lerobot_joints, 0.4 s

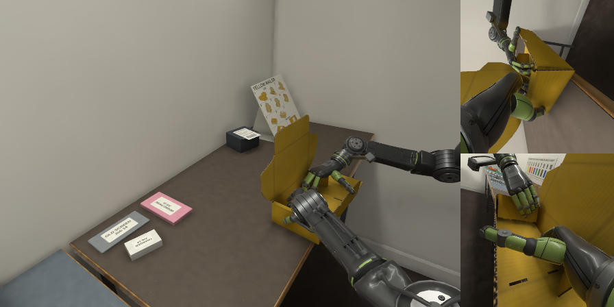R joints 17 27 -10 88 76 -62 -37, 504 -166 813, 5 45 -89, 72 60 34, 45, tips 116 13 66, 21 66 126, 4 81 125, -12 81 121, -34 58 108. L joints 58 28 -73 81 89 -38 -88, 560 3 845, 59 -23 -77, 33 94 -2, 29, tips 15 -28 125, 21 -75 125, 4 -70 126, -12 -70 122, -27 -71 109. Torso joints 424. Base. Camera 422 644 1396, 41 -79 -46, -90 -44 -4
{"right_j1.pos": 16.7, "right_j2.pos": 26.6, "right_j3.pos": -10.2, "right_j4.pos": 87.6, "right_j5.pos": 75.7, "right_j6.pos": -61.6, "right_j7.pos": -37.0, "right_grip.pos": 47, "right_thumb_x.pos": 115.9, "right_thumb_y.pos": 13.0, "right_thumb_z.pos": 66.1, "right_index_x.pos": 21.4, "right_index_y.pos": 65.8, "right_index_z.pos": 125.7, "right_middle_x.pos": 4.4, "right_middle_y.pos": 81.0, "right_middle_z.pos": 125.2, "right_ring_x.pos": -12.4, "right_ring_y.pos": 80.7, "right_ring_z.pos": 121.1, "right_little_x.pos": -33.6, "right_little_y.pos": 57.9, "right_little_z.pos": 108.3, "left_j1.pos": 57.5, "left_j2.pos": 28.0, "left_j3.pos": -72.8, "left_j4.pos": 80.5, "left_j5.pos": 89.1, "left_j6.pos": -38.3, "left_j7.pos": -87.8, "left_grip.pos": 30, "left_thumb_x.pos": 14.8, "left_thumb_y.pos": -28.3, "left_thumb_z.pos": 124.8, "left_index_x.pos": 20.9, "left_index_y.pos": -75.1, "left_index_z.pos": 125.5, "left_middle_x.pos": 3.9, "left_middle_y.pos": -69.9, "left_middle_z.pos": 125.7, "left_ring_x.pos": -12.1, "left_ring_y.pos": -70.2, "left_ring_z.pos": 121.7, "left_little_x.pos": -27.2, "left_little_y.pos": -71.3, "left_little_z.pos": 108.9, "t1.pos": 424.0, "forward.pos": 0.0, "left.pos": 0.0, "turn_left.pos": 0.0}

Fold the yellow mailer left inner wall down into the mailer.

{"right_j1.pos": 16.6, "right_j2.pos": 26.2, "right_j3.pos": -10.3, "right_j4.pos": 86.0, "right_j5.pos": 76.6, "right_j6.pos": -62.0, "right_j7.pos": -37.4, "right_grip.pos": 50, "right_thumb_x.pos": 105.7, "right_thumb_y.pos": 10.1, "right_thumb_z.pos": 84.7, "right_index_x.pos": 20.8, "right_index_y.pos": 66.3, "right_index_z.pos": 125.0, "right_middle_x.pos": 4.5, "right_middle_y.pos": 80.8, "right_middle_z.pos": 125.2, "right_ring_x.pos": -12.5, "right_ring_y.pos": 80.8, "right_ring_z.pos": 121.0, "right_little_x.pos": -33.6, "right_little_y.pos": 57.9, "right_little_z.pos": 108.2, "left_j1.pos": 52.7, "left_j2.pos": 29.3, "left_j3.pos": -71.1, "left_j4.pos": 83.5, "left_j5.pos": 85.0, "left_j6.pos": -27.5, "left_j7.pos": -95.4, "left_grip.pos": 28, "left_thumb_x.pos": 14.7, "left_thumb_y.pos": -28.7, "left_thumb_z.pos": 124.7, "left_index_x.pos": 20.9, "left_index_y.pos": -73.1, "left_index_z.pos": 125.5, "left_middle_x.pos": 3.8, "left_middle_y.pos": -70.2, "left_middle_z.pos": 126.2, "left_ring_x.pos": -12.1, "left_ring_y.pos": -70.8, "left_ring_z.pos": 121.7, "left_little_x.pos": -27.3, "left_little_y.pos": -72.0, "left_little_z.pos": 108.9, "t1.pos": 423.7, "forward.pos": 0.0, "left.pos": -0.1, "turn_left.pos": 0.0}
